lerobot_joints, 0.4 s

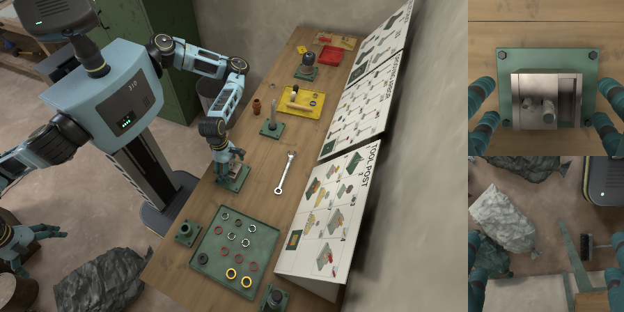R joints -64 26 89 140 -98 115 75, 123 -482 1017, 0 0 -100, 0 100 0, 112, tips 19 -66 131, 19 66 131, -19 66 131, -19 -66 131. L joints 62 33 -76 114 -124 96 -10, 430 75 925, 20 2 -98, 8 -100 0, 91, tips 18 54 131, 19 -53 131, -19 -54 131, -19 53 131. Torso joints 730. Base. Camera 762 -308 1741, -35 44 -83, 85 52 -9
{"right_j1.pos": -63.6, "right_j2.pos": 26.1, "right_j3.pos": 88.6, "right_j4.pos": 140.3, "right_j5.pos": -97.6, "right_j6.pos": 114.8, "right_j7.pos": 75.0, "right_grip.pos": 100, "right_thumb_x.pos": 18.6, "right_thumb_y.pos": -66.0, "right_thumb_z.pos": 131.1, "right_index_x.pos": 18.6, "right_index_y.pos": 65.9, "right_index_z.pos": 131.1, "right_middle_x.pos": -18.6, "right_middle_y.pos": 65.9, "right_middle_z.pos": 131.1, "right_ring_x.pos": -18.6, "right_ring_y.pos": -65.9, "right_ring_z.pos": 131.1, "left_j1.pos": 62.2, "left_j2.pos": 32.7, "left_j3.pos": -75.8, "left_j4.pos": 114.2, "left_j5.pos": -123.6, "left_j6.pos": 96.0, "left_j7.pos": -9.6, "left_grip.pos": 81, "left_thumb_x.pos": 18.5, "left_thumb_y.pos": 53.9, "left_thumb_z.pos": 131.3, "left_index_x.pos": 18.6, "left_index_y.pos": -53.1, "left_index_z.pos": 131.2, "left_middle_x.pos": -18.6, "left_middle_y.pos": -53.5, "left_middle_z.pos": 131.4, "left_ring_x.pos": -18.6, "left_ring_y.pos": 53.3, "left_ring_z.pos": 131.1, "t1.pos": 730.3, "forward.pos": 0.0, "left.pos": 0.0, "turn_left.pos": 0.0}

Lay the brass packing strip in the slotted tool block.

{"right_j1.pos": -63.6, "right_j2.pos": 26.1, "right_j3.pos": 88.6, "right_j4.pos": 140.4, "right_j5.pos": -97.6, "right_j6.pos": 114.8, "right_j7.pos": 75.1, "right_grip.pos": 100, "right_thumb_x.pos": 18.6, "right_thumb_y.pos": -65.8, "right_thumb_z.pos": 131.2, "right_index_x.pos": 18.6, "right_index_y.pos": 65.7, "right_index_z.pos": 131.2, "right_middle_x.pos": -18.6, "right_middle_y.pos": 65.7, "right_middle_z.pos": 131.2, "right_ring_x.pos": -18.6, "right_ring_y.pos": -65.7, "right_ring_z.pos": 131.2, "left_j1.pos": 69.8, "left_j2.pos": 42.6, "left_j3.pos": -72.0, "left_j4.pos": 122.3, "left_j5.pos": -109.2, "left_j6.pos": 103.3, "left_j7.pos": -21.8, "left_grip.pos": 46, "left_thumb_x.pos": 18.5, "left_thumb_y.pos": 32.0, "left_thumb_z.pos": 114.9, "left_index_x.pos": 18.6, "left_index_y.pos": -31.3, "left_index_z.pos": 114.4, "left_middle_x.pos": -18.6, "left_middle_y.pos": -33.1, "left_middle_z.pos": 115.6, "left_ring_x.pos": -18.6, "left_ring_y.pos": 31.6, "left_ring_z.pos": 114.3, "t1.pos": 730.5, "forward.pos": 0.0, "left.pos": 0.0, "turn_left.pos": 0.0}
